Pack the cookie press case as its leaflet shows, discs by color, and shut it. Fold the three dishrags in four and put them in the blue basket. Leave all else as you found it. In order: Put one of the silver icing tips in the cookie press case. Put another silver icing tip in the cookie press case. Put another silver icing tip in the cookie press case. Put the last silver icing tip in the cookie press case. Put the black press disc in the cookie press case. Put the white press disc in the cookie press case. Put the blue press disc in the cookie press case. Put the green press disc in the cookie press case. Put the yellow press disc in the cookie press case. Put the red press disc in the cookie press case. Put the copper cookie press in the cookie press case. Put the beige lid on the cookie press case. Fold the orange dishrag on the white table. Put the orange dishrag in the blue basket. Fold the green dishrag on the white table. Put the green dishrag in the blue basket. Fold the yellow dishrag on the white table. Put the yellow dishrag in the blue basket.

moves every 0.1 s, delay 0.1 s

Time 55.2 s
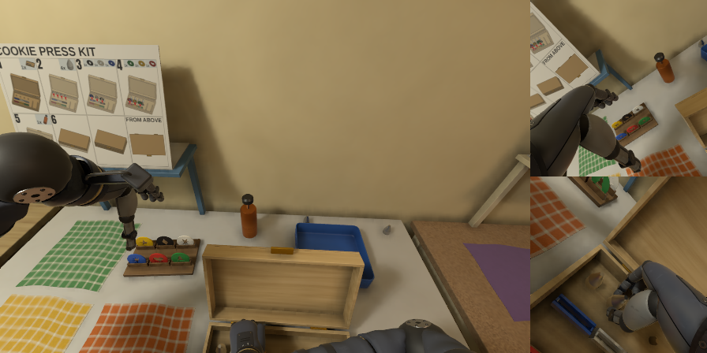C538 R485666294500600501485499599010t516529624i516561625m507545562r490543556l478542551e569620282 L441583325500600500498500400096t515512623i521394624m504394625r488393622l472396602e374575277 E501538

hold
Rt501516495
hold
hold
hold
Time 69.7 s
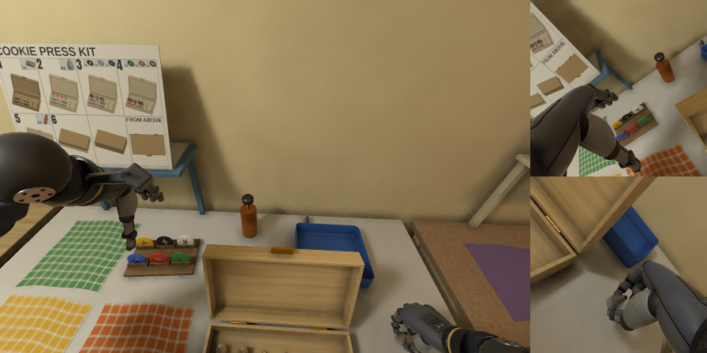C538 R573654295501600500472500596009t515530624i515563626m507546563r490542556l478542551e638561236 L441583325500600500498500400096t515512623i521394624m504394625r488393622l472396602e374575277 E501538

R454502492500499500500e494530530
R453501496
R453500499500500500500
R453501499500502500500
R453501499500503500500
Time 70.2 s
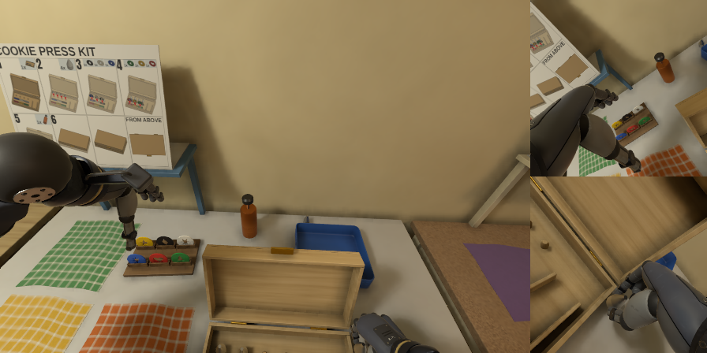C538 R548655292500600500472500596009t515530624i515563626m507546563r490542556l478542551e631581255 L441583325500600500498500400096t515512623i521394624m504394625r488393622l472396602e374575277 E501538

R453501500500503500500e466544539
R453502500500503500500e460543537
R453502501500504500500e455541532
R452501500500504500500e451538528
R452501500500503500500e448534524
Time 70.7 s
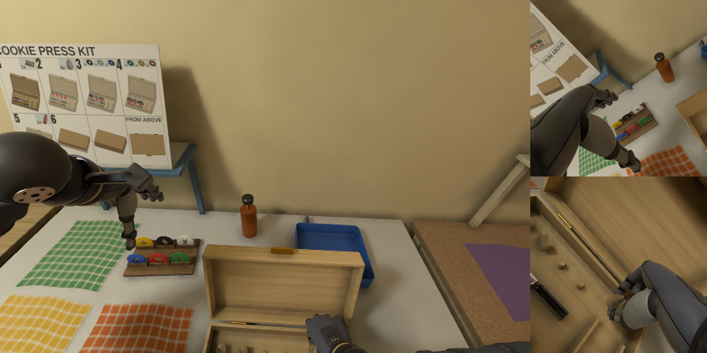C538 R521656292500600500479500598009t515530624i515563626m507546563r490542556l478542551e608605273 L441583325500600500498500400096t515512623i521394624m504394625r488393622l472396602e374575277 E501538

R454501500500503500500e448530519
R459501500500503500500e453524514
R466501501500503500500e460517509
R474500501e470511506
R482500500500501500500
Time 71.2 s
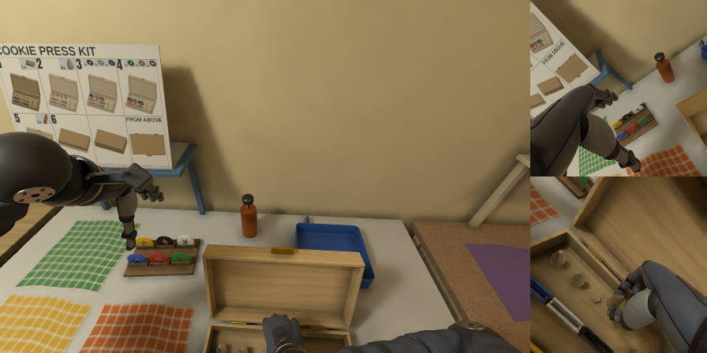C538 R501656293500600500484500599009t515530624i515563626m507546563r490542556l478542551e585616280 L441583325500600500498500400096t515512623i521394624m504394625r488393622l472396602e374575277 E501538

R491500500
hold
hold
hold
hold
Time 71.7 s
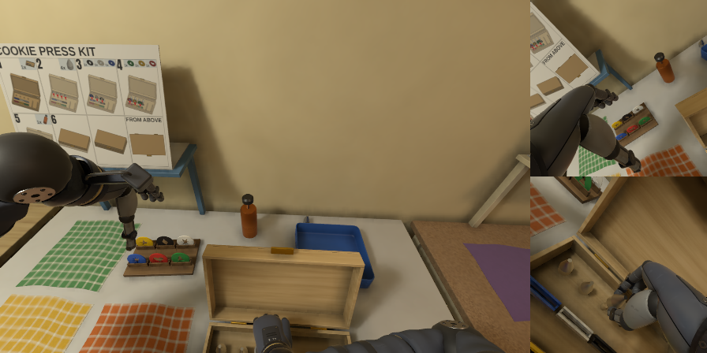C538 R498656293500600500484500599009t515530624i515563626m507546563r490542556l478542551e582617281 L441583325500600500498500400096t515512623i521394624m504394625r488393622l472396602e374575277 E501538

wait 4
R500501500t503518494r500501500
R500502500
R500504499500501500500
R500505499
R500505499
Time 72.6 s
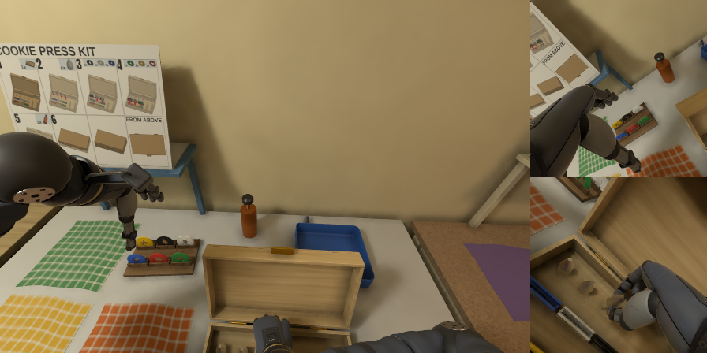C538 R498657292500600500485500599009t516530624i515563626m507546563r490543556l478542551e582618280 L441583325500600500498500400096t515512623i521394624m504394625r488393622l472396602e374575277 E501538

R500505499
R500505499
R501506500
R501506500
R500505500
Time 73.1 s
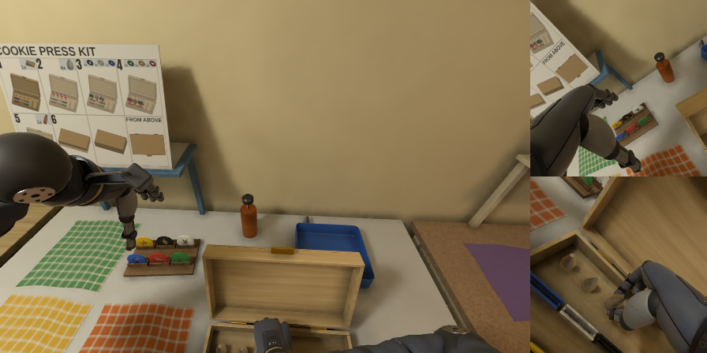C538 R499661292500600500485500599009t516530624i515563626m507546563r490543556l478542551e582618279 L441583325500600500498500400096t515512623i521394624m504394625r488393622l472396602e374575277 E501538

R500505500
R500506500
R500506500
R500505500
R500505500
